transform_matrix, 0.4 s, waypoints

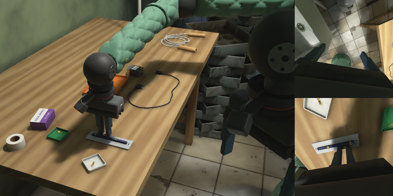R 942 -348 778, 0 0 -100, 62 -78 0, 14. L 890 129 1002, 0 0 -100, 0 -100 0, 110. Camera 1225 347 1356, -45 -72 -53, -85 52 1
right matrix: 0.784 0.620 0.001 0.942 0.620 -0.784 0.003 -0.348 0.002 -0.002 -1.000 0.778; gripper: 0.014
left matrix: 1.000 0.000 -0.002 0.890 0.000 -1.000 0.003 0.129 -0.002 -0.003 -1.000 1.002; gripper: 0.110

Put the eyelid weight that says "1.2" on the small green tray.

right matrix: 0.789 0.614 -0.002 0.948 0.614 -0.789 0.004 -0.354 0.001 -0.004 -1.000 0.796; gripper: 0.011
left matrix: 1.000 0.000 -0.001 0.890 0.000 -1.000 0.002 0.130 -0.001 -0.002 -1.000 1.002
